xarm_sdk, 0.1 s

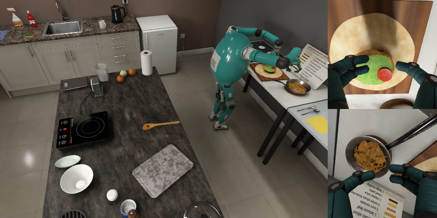R 409 -378 1051, 20 -6 -98, -61 77 -17, 26, tips 0 -22 129, 12 21 131, -12 21 131. L 423 -44 952, 3 1 -100, 100 -8 3, 50, tips 0 34 131, 12 -33 132, -12 -33 131. Base. Camera -1049 -1829 2151, 11 71 -69, 99 -16 0
right.set_servo_cartesian([409.3, -377.6, 1050.8, -170.0, 6.7, -140.6])
right.set_gripper_position(174)
right.move_thumb(0.0, -22.1, 129.3)
right.move_index(11.5, 20.6, 130.5)
right.move_middle(-11.5, 20.9, 130.7)
left.set_servo_cartesian([423.4, -43.9, 951.7, 178.5, -0.6, 85.4])
left.set_gripper_position(336)
left.move_thumb(0.0, 34.1, 130.9)
left.move_index(11.5, -32.7, 131.6)
left.move_middle(-11.5, -33.0, 131.4)
base.move(0.0, 0.0, 0.0)

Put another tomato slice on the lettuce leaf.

right.set_servo_cartesian([409.3, -377.4, 1051.2, -170.0, 6.7, -140.6])
right.set_gripper_position(175)
right.move_thumb(0.0, -22.3, 129.3)
right.move_index(11.5, 20.4, 130.0)
right.move_middle(-11.5, 21.4, 130.7)
left.set_servo_cartesian([416.5, 15.1, 954.1, 178.8, -0.7, 85.4])
left.set_gripper_position(334)
left.move_thumb(0.0, 34.4, 131.0)
left.move_index(11.5, -32.4, 131.6)
left.move_middle(-11.5, -33.3, 131.5)
base.move(0.0, 0.2, 0.0)
